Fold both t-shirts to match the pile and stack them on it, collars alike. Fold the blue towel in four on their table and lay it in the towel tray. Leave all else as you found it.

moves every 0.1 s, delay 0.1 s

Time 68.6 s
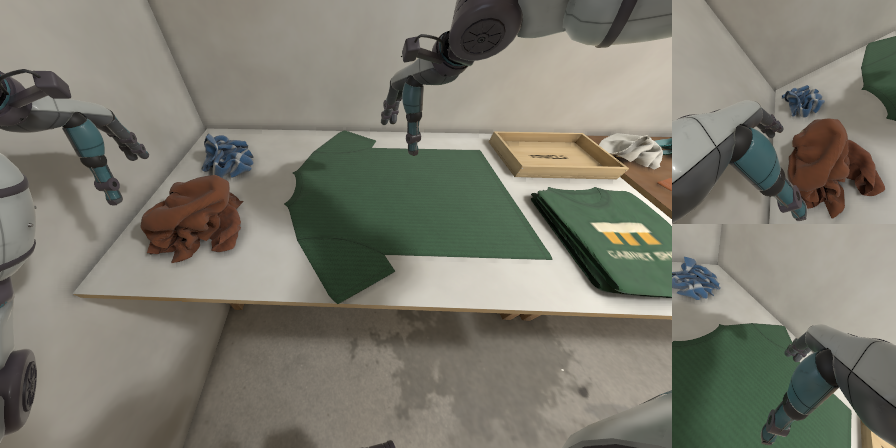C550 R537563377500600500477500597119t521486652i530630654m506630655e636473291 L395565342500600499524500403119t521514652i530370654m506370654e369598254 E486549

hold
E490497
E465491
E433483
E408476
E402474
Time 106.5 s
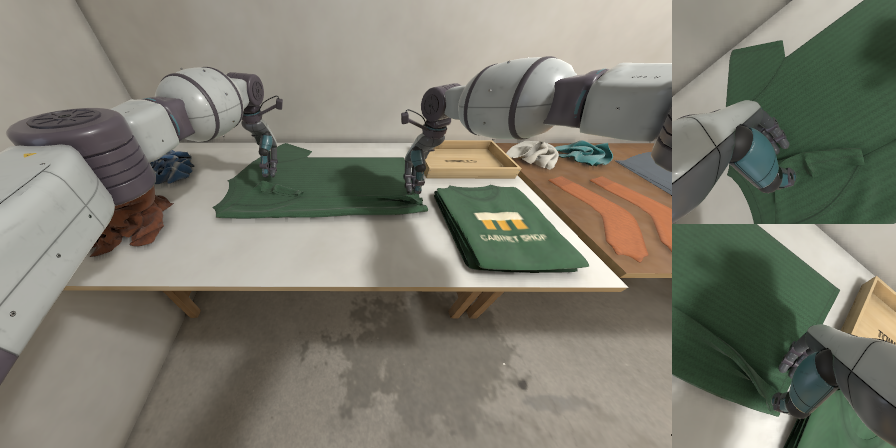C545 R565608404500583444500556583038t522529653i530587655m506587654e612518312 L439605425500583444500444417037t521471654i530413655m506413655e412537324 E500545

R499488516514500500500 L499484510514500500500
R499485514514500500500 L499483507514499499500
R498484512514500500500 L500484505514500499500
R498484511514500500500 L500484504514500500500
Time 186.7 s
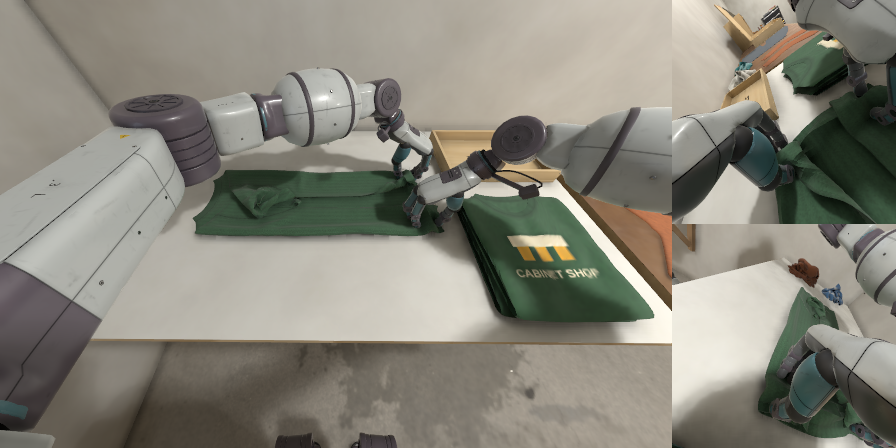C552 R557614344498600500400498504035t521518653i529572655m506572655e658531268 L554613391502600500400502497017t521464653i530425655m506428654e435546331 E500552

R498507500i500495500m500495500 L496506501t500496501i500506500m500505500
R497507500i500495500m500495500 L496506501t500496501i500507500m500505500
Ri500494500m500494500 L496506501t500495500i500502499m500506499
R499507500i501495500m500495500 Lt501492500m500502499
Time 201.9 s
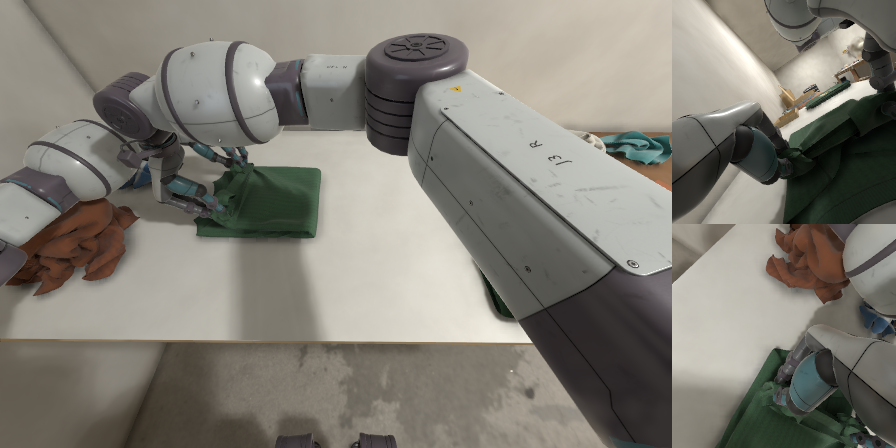C552 R422604344555584500417555504003t521535653i530558653m506557653e524530328 L425604392559580500420559497002t520457654i530435656m506435656e361567287 E500552

R505506500e507515501 L504507500
R505506500e505513501 L505507501
R505506499e505514501 L505508500
R504504500e506513500 L504505500
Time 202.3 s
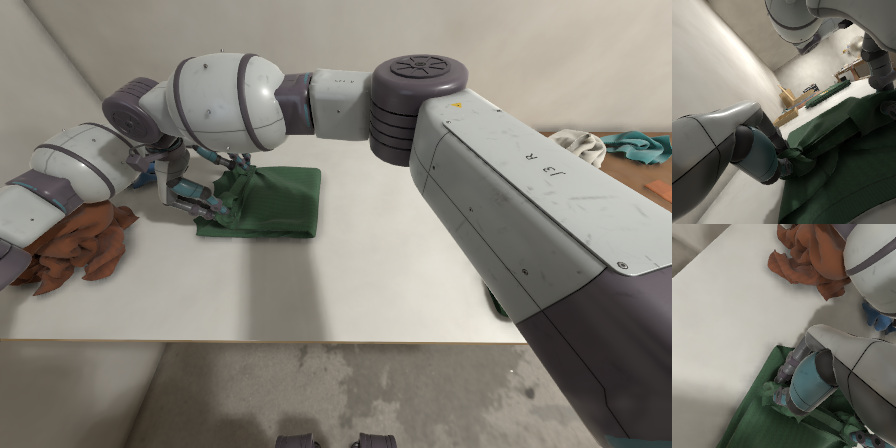C552 R424607344555584500416555504003t521535653i530558653m506557653e526535329 L427606392559580500420559497002t520457654i530435656m506435656e362569287 E500552

R503503500 L502503500
hold
hold
hold
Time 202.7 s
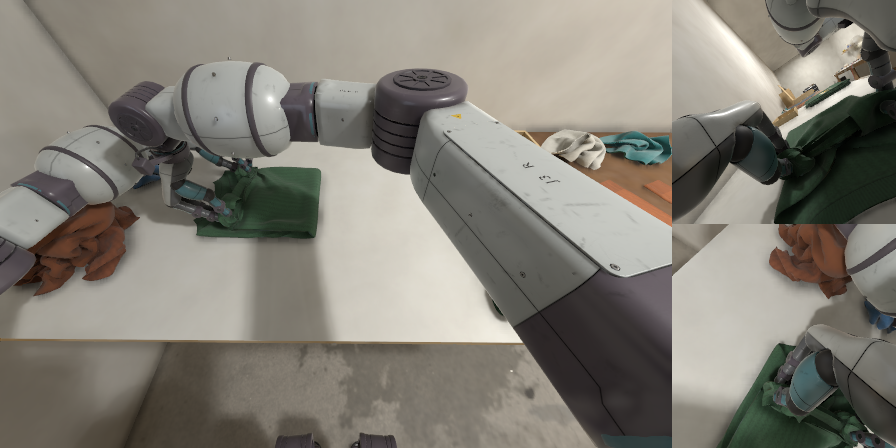C552 R425608344555584500417555504003t521535653i530558653m506557653e527538329 L428608393559580500420559497002t520457654i530435656m506435656e362569288 E500552

hold
hold
hold
hold
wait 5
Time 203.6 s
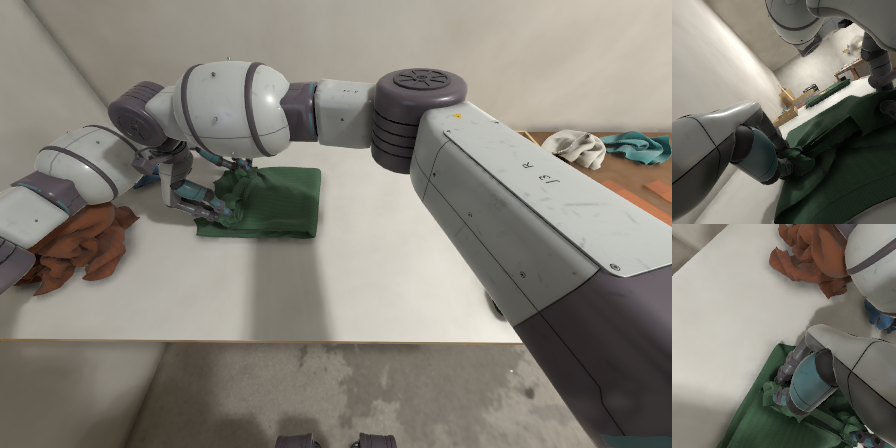C552 R424608344555584500417555504003t521535653i530558653m506557653e527538329 L428608392559580500420559497002t520457654i530435656m506435656e362569288 E500552

hold
hold
hold
hold
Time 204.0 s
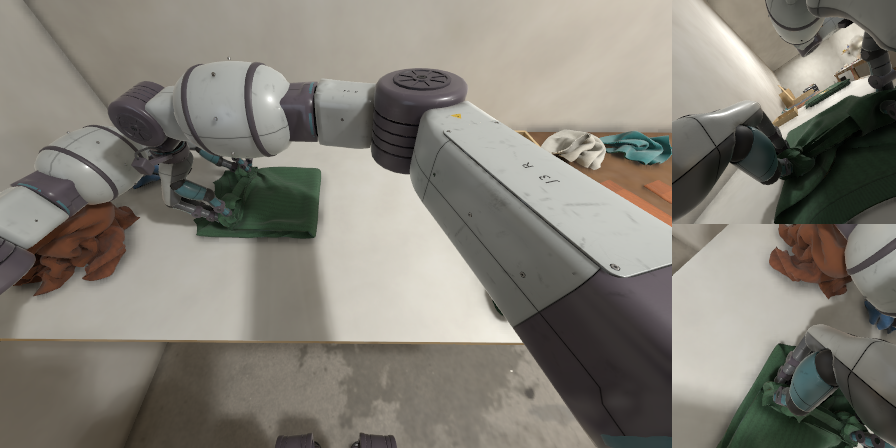C552 R424608344555584500417555504003t521535653i530558653m506557653e527538329 L428608392559580500420559497002t520457654i530435656m506435656e362569288 E500552

hold
hold
hold
hold
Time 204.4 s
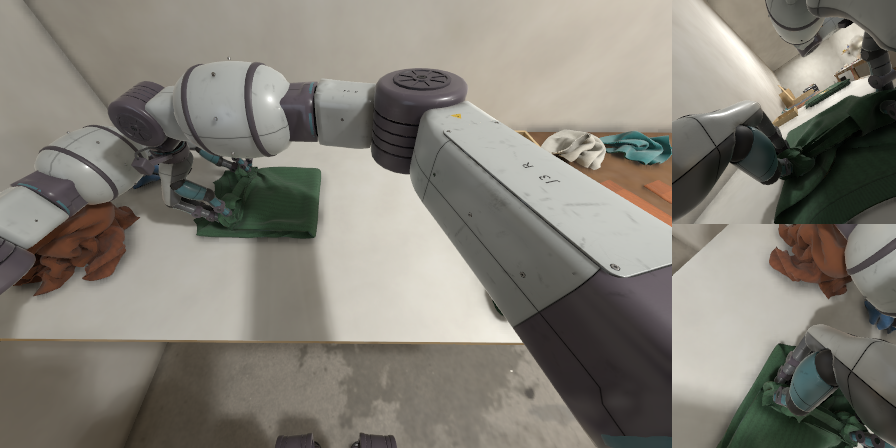C552 R424608344555584500417555504003t521535653i530558653m506557653e527538329 L428608392559580500420559497002t520457654i530435656m506435656e362569288 E500552

hold
hold
hold
hold
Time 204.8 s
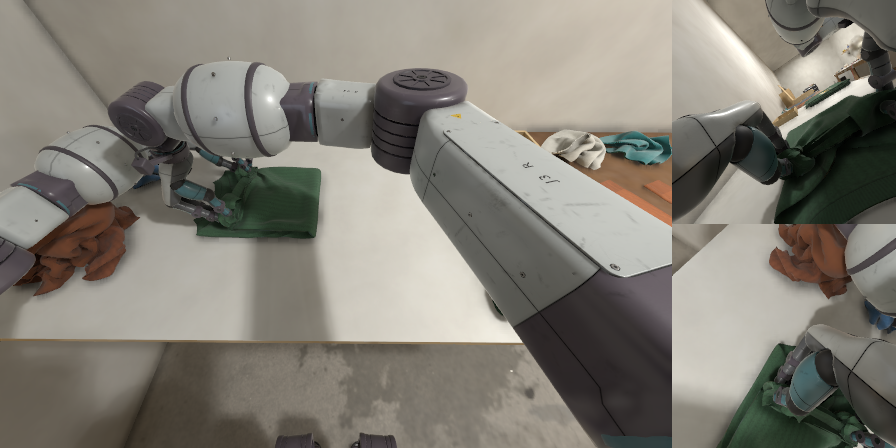C552 R424608344555584500417555504003t521535653i530558653m506557653e527538329 L428608392559580500420559497002t520457654i530435656m506435656e362569288 E500552

hold
hold
hold
hold
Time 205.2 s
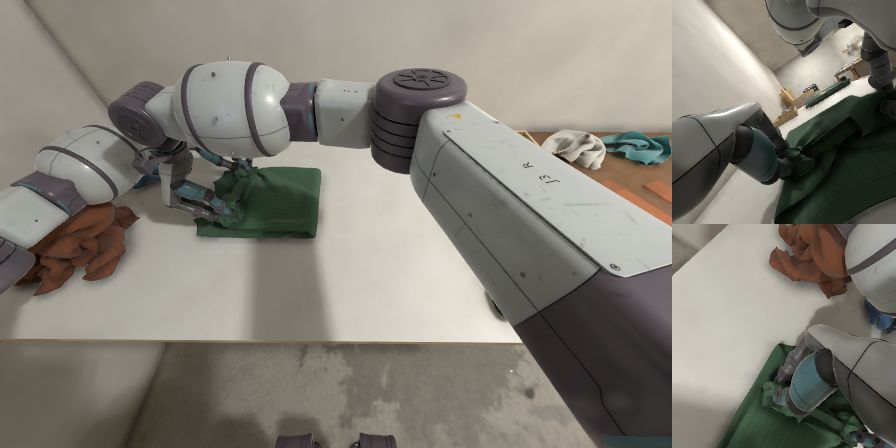C552 R424608344555584500417555504003t521535653i530558653m506557653e527538329 L428608392559580500420559497002t520457654i530435656m506435656e362569288 E500552

hold
hold
hold
hold
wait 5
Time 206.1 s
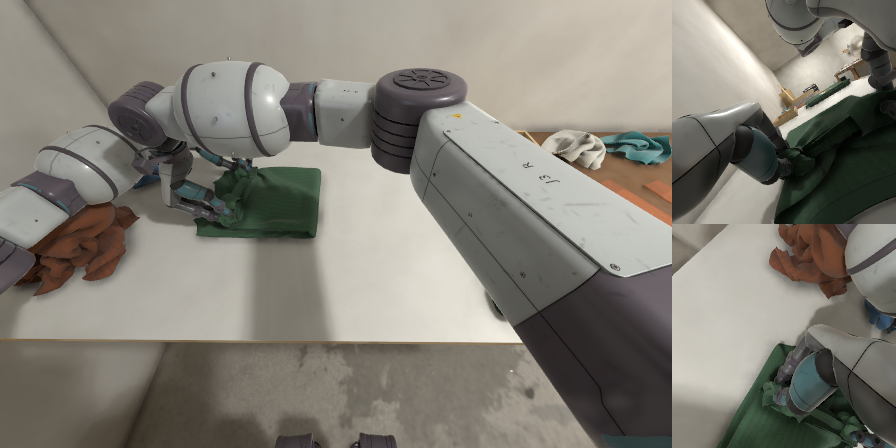C552 R424608344555584500417555504003t521535653i530558653m506557653e527538329 L428608392559580500420559497002t520457654i530435656m506435656e362569288 E500552

hold
hold
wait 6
Rt503531490i499484492m500495496 Lt505466486i499522489m501512493
Rt502515496i500503499m499511500 Lt503486494i500503497m500497497
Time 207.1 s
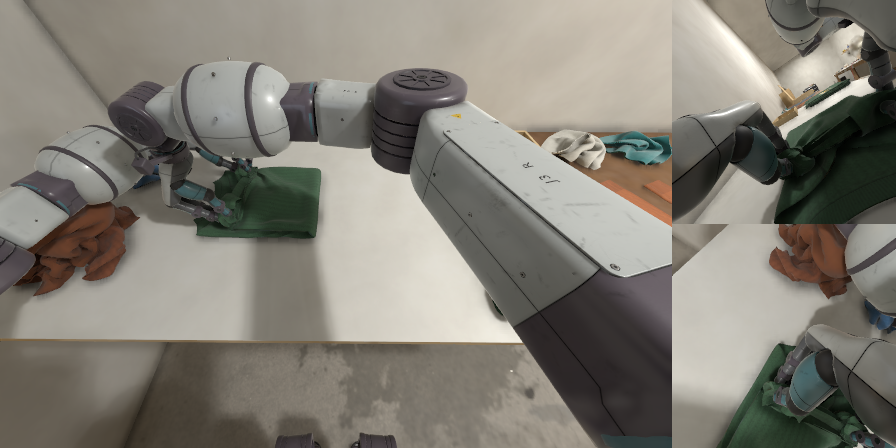C552 R424608344555584500417555504003t521535653i529558653m506557653e527538329 L428608392559580500420559497002t520457654i529435655m506434656e362569288 E500552

Rt500494500i501528503m499530503 Lt501512500i501479500m499479499
Rt500483501i501532502m500533503 Lt501524500i501470500m499474500
Rt500478501i500527500m501524500 Lt501527500i500475499m500478499
Rt500487501i500517499m501514499 Lt500517500i500484499m500486500
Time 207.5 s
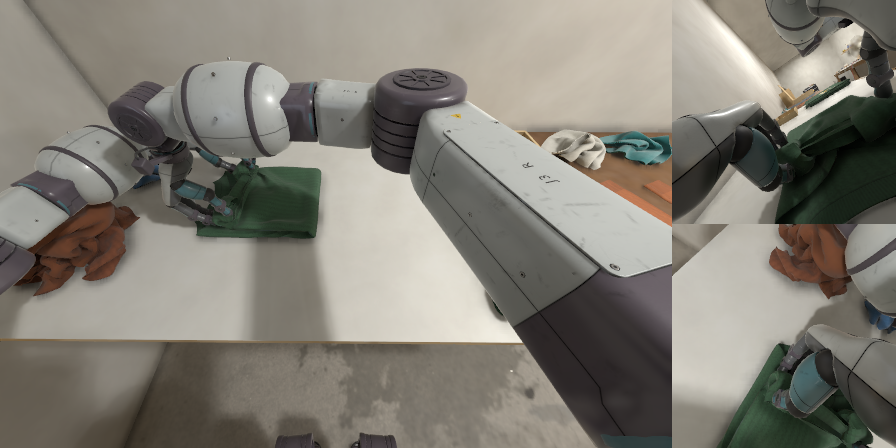C552 R424608344555584500417555504047t521523653i530589655m506590655e527538329 L428608393559580500420559497047t521476653i530408655m506409655e362569288 E500552

Rt500496500i500508499m500506499 Lt500505500i500495500m500494500
Rt500501500i500503500 Li500499500
hold
hold
L499500500t500499500
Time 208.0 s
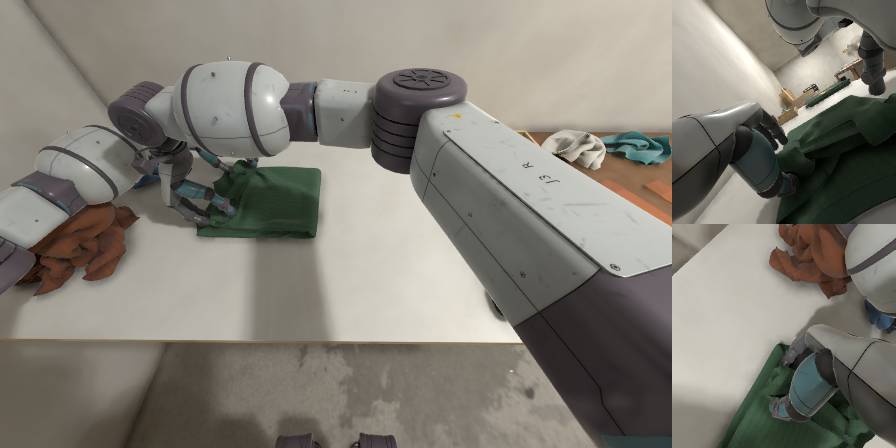C552 R424608344555584500417555504056t521520653i530596655m506596654e527538329 L428608393559580500420559497056t521481653i530404654m506404655e362569288 E500552

R498498500 L498499500
R497497500 L497498500
R496497500 L496497500
R496498500 L496497500
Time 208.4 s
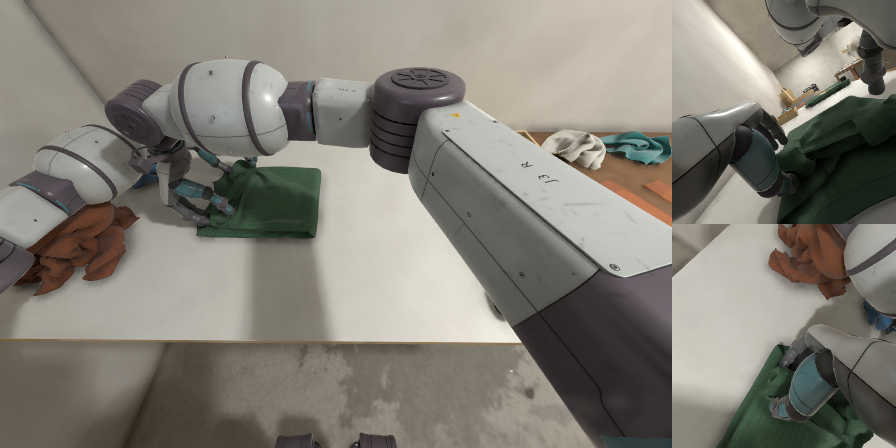C552 R424607344555584500417555504056t521520653i530596655m506596654e526538328 L427607392559580500420559497055t522480653i530404654m506404655e362569288 E500552

R496498500 L496497500
R496498500 L497498500
R496498500 L497498500
R496498500 L497498500
